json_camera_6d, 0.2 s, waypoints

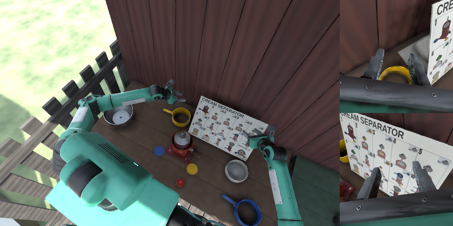R 431 101 1022, -13 -38 92, 99 -14 8, 56. L 81 -103 1237, 79 7 61, 32 80 -50, 43. Base. Camera 1227, -2 -53 -85
{"right": {"position": [0.431, 0.101, 1.022], "rotation": [-0.099, -0.915, -0.391, 0.987, -0.141, 0.079], "gripper": 0.056}, "left": {"position": [0.081, -0.103, 1.237], "rotation": [0.530, -0.592, -0.608, 0.318, 0.803, -0.504], "gripper": 0.043}, "base": [0.000, 0.000, 0.000]}

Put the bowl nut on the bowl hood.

{"right": {"position": [0.485, 0.099, 1.019], "rotation": [-0.064, -0.919, -0.388, 0.995, -0.089, 0.048], "gripper": 0.056}, "left": {"position": [0.081, -0.103, 1.237], "rotation": [0.530, -0.592, -0.607, 0.318, 0.803, -0.504], "gripper": 0.043}, "base": [0.000, 0.000, 0.000]}
